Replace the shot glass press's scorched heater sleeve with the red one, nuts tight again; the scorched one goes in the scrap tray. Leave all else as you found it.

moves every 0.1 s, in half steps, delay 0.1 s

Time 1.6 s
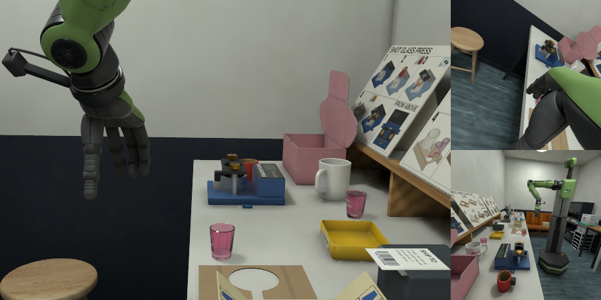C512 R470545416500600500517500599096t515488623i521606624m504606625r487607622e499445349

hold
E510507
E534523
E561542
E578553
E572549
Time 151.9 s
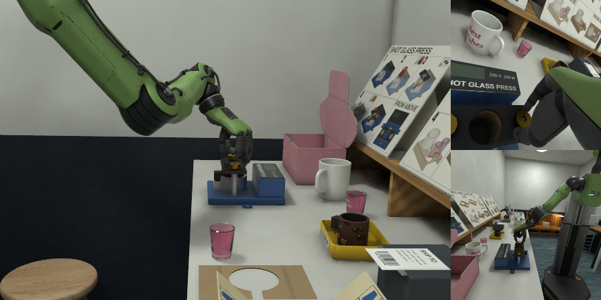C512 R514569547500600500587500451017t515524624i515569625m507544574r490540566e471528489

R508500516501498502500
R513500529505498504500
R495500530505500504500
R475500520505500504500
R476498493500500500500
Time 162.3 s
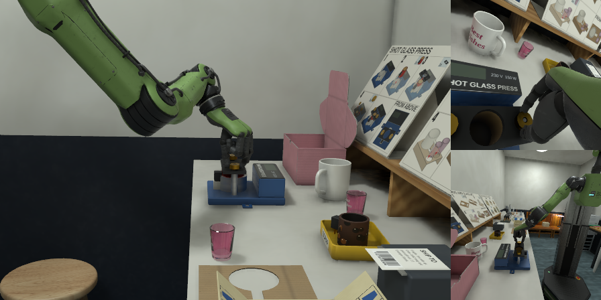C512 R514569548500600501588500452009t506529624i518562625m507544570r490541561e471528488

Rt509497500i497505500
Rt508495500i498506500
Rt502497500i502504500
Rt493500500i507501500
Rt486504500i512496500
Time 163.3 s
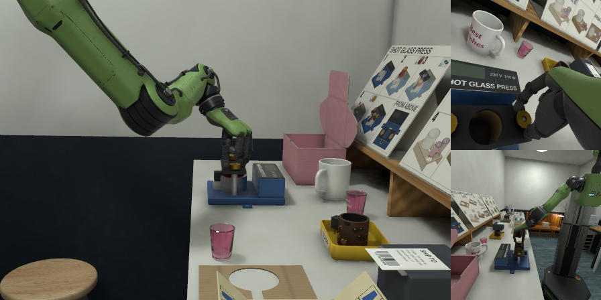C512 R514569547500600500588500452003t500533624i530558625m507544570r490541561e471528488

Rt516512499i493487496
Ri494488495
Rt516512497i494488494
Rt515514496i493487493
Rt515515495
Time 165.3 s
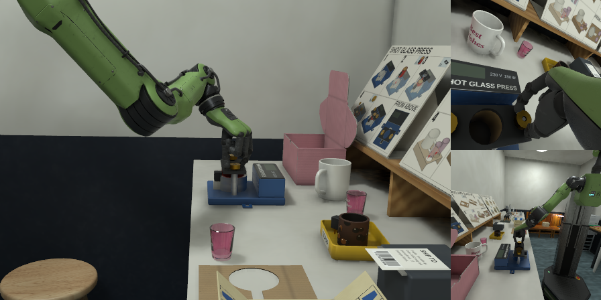C512 R514569547500600500588500452001t500534624i529557625m507544570r490541561e471528488

hold
Rt517511498i494488494
Rt516513497i493488494
Rt517514496i493487493
Rt518515496i493487494
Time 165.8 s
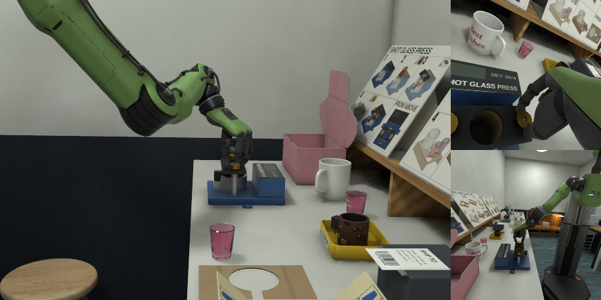C512 R514569548500600501588500452004t501532624i525559625m507544570r490541561e471528488

Rt519516495
Ri495486494
hold
Rt512498501i495503500
Rt512496501i497506500
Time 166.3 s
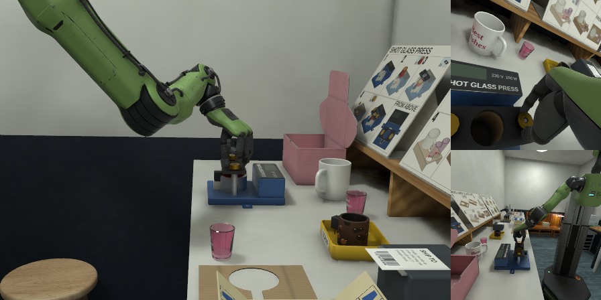C512 R515569548500600501588500453010t504529624i518562625m507544570r490541561e471528488

Rt511495501i498507500
Rt503498500i503504500
Rt492500500i509500500
Rt486505500i513495500
Rt486508500i513492500
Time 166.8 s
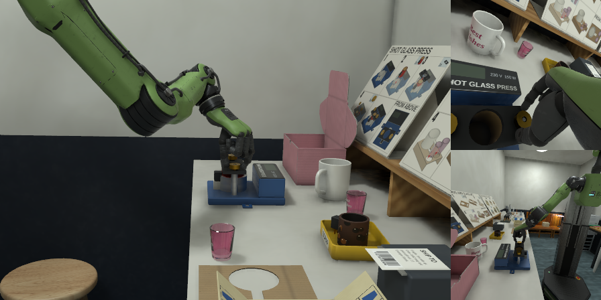C512 R514569547500600500588500452015t506525625i524567625m507544570r490541561e471528488

Rt493509500i506492500
Rt504513499i498488498
Rt512516498i492484495
Rt514516497i492484494
Rt515511498i493488495
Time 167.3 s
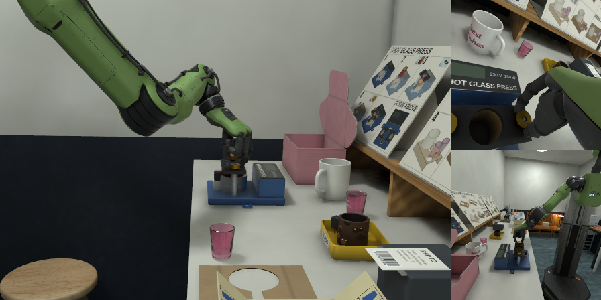C512 R514569547500600500588500452001t501534625i528557625m507544570r490541561e471528488

Rt515511498
Rt515512497i493488494
Rt516513496
Rt517514496i494487494
Rt518515495i495487494
Ri495486494
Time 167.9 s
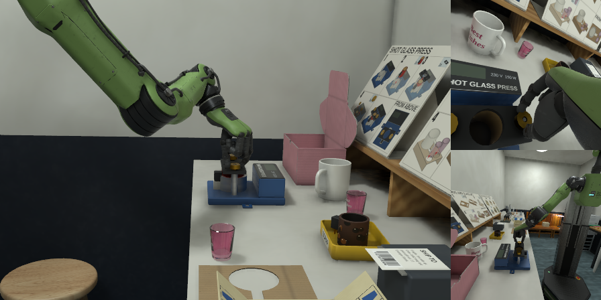C512 R514569548500600500588500452005t502532623i523560625m507544570r490541561e471528488

Rt518516495i496486494
hold
Rt514511498i498490497
Rt513500500i497501499
Rt513493501i497507500
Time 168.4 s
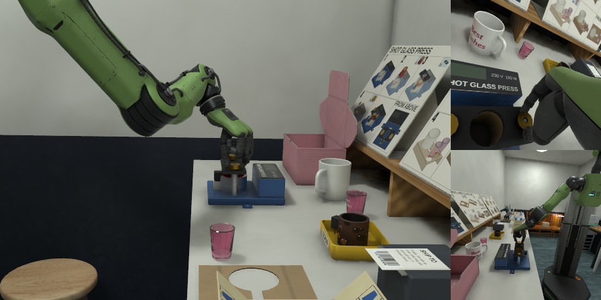C512 R515569548500600501588500453008t502530623i518562625m507544570r490541561e471528488

hold
hold
Ri500502500
hold
hold
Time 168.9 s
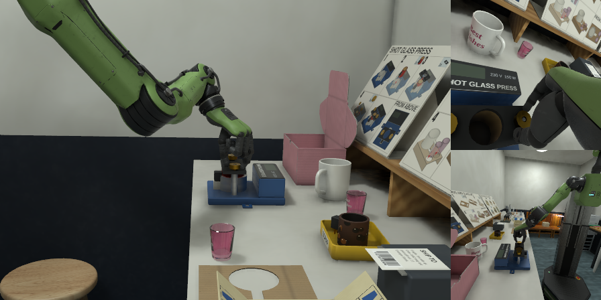C512 R514569547500600500588500452018t515524624i515568625m507544570r490541561e471528488

Rm500500503r500499502
Rt500501501i499501501m499500505r500499505
hold
R500498500t500490500i500511500m499500502
R500492500500504500500t500481500i500518500
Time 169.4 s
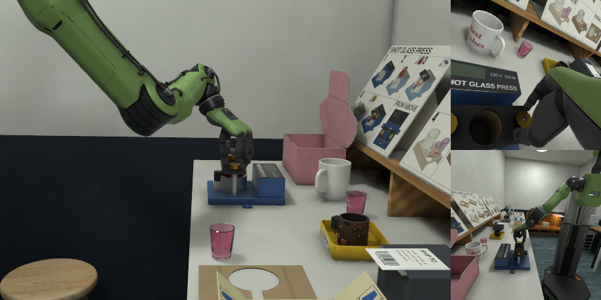C512 R514569547500600500588500452018t515524625i515570626m506544574r490540566e471528488

R500488500t500474500i500525500
R498484501t500473499i500526499
R498480501497494499500t500480498i500518498
R500474500496486497500
R500470500497480495500
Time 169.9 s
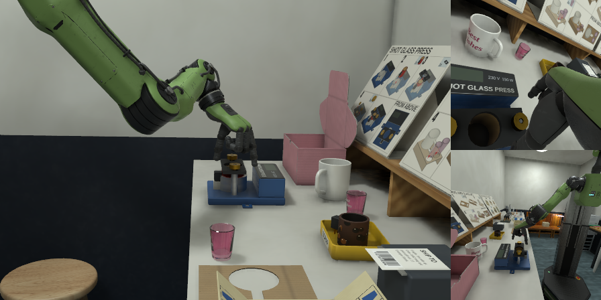C512 R514565548501600499588499453070t515489624i515604624m506544574r490540566e472527488

R499464503497476495500
R501462515498476496500
R506464533500484500500
R509470543503490505500
R508480545502494508500
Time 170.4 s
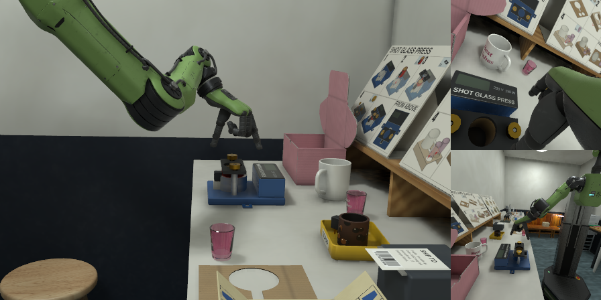C512 R515556551504600498595496469072t515488623i515605624m506544574r490540566e475525488

R504490534
R501496515502500504500
hold
R500498500
hold
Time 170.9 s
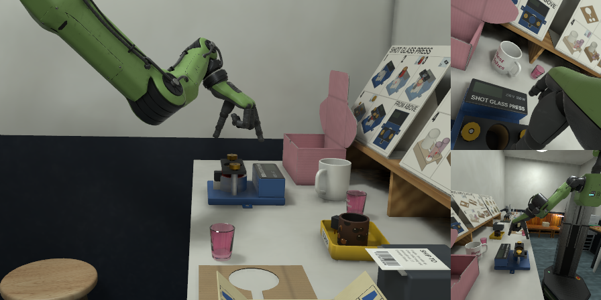C512 R516554558499600500596501471072t515488623i515605624m506544574r490540566e474524495

hold
hold
hold
hold
hold
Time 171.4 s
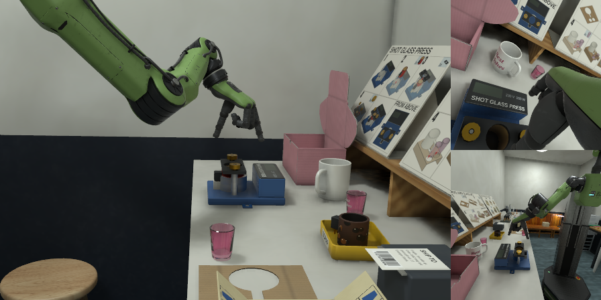C512 R516554558499600500596501471072t515488623i515605624m506544574r490540566e474524495

hold
hold
hold
hold
hold
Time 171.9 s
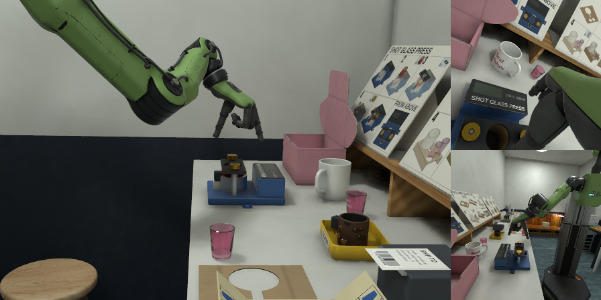C512 R516554558499600500596501471072t515488623i515605624m506544574r490540566e474524495

done
